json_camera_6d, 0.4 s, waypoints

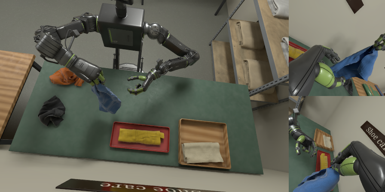R -193 -70 622, 20 43 88, 89 30 -35, 0, tips 15 42 125, 23 47 125, 6 50 126, -10 43 56, -22 42 51. L -82 -64 776, -100 5 -2, -5 -94 34, 47, tips 15 -16 124, 23 -78 125, 6 -78 125, -10 -40 66, -22 -39 60. Base. Camera 1005, 8 -33 -94
{"right": {"position": [-0.193, -0.070, 0.622], "rotation": [0.415, -0.851, 0.323, 0.887, 0.299, -0.352], "gripper": 0.000, "thumb": [0.015, 0.042, 0.125], "index": [0.023, 0.047, 0.125], "middle": [0.006, 0.050, 0.126], "ring": [-0.010, 0.043, 0.056], "little": [-0.022, 0.042, 0.051]}, "left": {"position": [-0.082, -0.064, 0.776], "rotation": [-0.003, -0.336, -0.942, -0.054, -0.941, 0.335], "gripper": 0.047, "thumb": [0.015, -0.016, 0.124], "index": [0.023, -0.078, 0.125], "middle": [0.006, -0.078, 0.125], "ring": [-0.010, -0.040, 0.066], "little": [-0.022, -0.039, 0.060]}, "base": [0.000, 0.000, 0.000]}

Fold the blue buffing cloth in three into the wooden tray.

{"right": {"position": [-0.192, -0.067, 0.621], "rotation": [0.229, -0.916, 0.329, 0.949, 0.134, -0.286], "gripper": 0.000, "thumb": [0.021, 0.082, 0.101], "index": [0.017, 0.030, 0.115], "middle": [0.003, 0.029, 0.112], "ring": [-0.010, 0.043, 0.056], "little": [-0.021, 0.042, 0.051]}, "left": {"position": [-0.098, -0.072, 0.768], "rotation": [0.028, -0.334, -0.942, -0.069, -0.941, 0.332], "gripper": 0.046, "thumb": [0.015, -0.016, 0.124], "index": [0.024, -0.078, 0.125], "middle": [0.006, -0.077, 0.125], "ring": [-0.010, -0.040, 0.066], "little": [-0.021, -0.039, 0.060]}, "base": [0.000, 0.000, 0.000]}
